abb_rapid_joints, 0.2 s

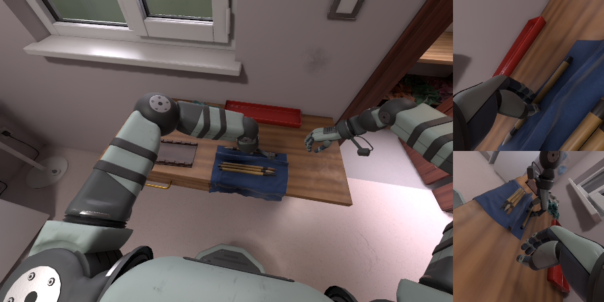R joints 104 44 63 71 48 -42 -129, 551 -243 879, -1 0 -100, 17 99 0, 10, tips 13 28 105, 18 51 105, 3 51 105, -11 51 102. L joints 99 3 62 85 53 25 -16, 557 -20 813, 1 0 -100, -99 11 -1, 9, tips 13 -27 105, 18 -48 106, 3 -47 106, -10 -45 102. Torso joints 688. Base. Head 10 55. Camera 126 11 1410, 56 10 -82, 17 -98 0
T_ROB_R: MoveAbsJ [103.6,44.2,63.1,71.3,48.2,-42.3,-129.2], vmax, fine, tool0;
T_ROB_R: g_MoveTo 10.0;
T_ROB_R: Set_thumb [12.6,28.0,104.6];
T_ROB_R: Set_index [17.7,50.5,104.9];
T_ROB_R: Set_middle [3.4,50.6,105.0];
T_ROB_R: Set_ring [-10.6,51.2,102.3];
T_ROB_L: MoveAbsJ [99.0,3.2,61.6,84.7,52.9,25.2,-15.8], vmax, fine, tool0;
T_ROB_L: g_MoveTo 8.5;
T_ROB_L: Set_thumb [13.1,-26.5,105.3];
T_ROB_L: Set_index [18.2,-48.3,106.1];
T_ROB_L: Set_middle [2.8,-47.0,105.9];
T_ROB_L: Set_ring [-10.2,-45.0,102.1];
Set_torso [687.8];
Set_base [0.0,0.0,0.0];
Set_head [10.0,55.1];

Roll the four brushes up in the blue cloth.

T_ROB_R: g_MoveTo 9.5;
T_ROB_R: Set_thumb [12.5,28.1,104.5];
T_ROB_R: Set_index [17.7,51.1,105.5];
T_ROB_R: Set_middle [3.4,50.3,104.9];
T_ROB_R: Set_ring [-10.6,51.1,102.3];
T_ROB_L: MoveAbsJ [99.2,3.3,61.7,86.8,53.9,26.3,-14.0], vmax, fine, tool0;
T_ROB_L: g_MoveTo 0.0;
T_ROB_L: Set_thumb [12.7,-30.7,104.1];
T_ROB_L: Set_index [17.9,-46.6,105.2];
T_ROB_L: Set_middle [2.9,-45.9,105.5];
T_ROB_L: Set_ring [-10.4,-44.6,101.9];
Set_base [0.2,0.0,0.0];
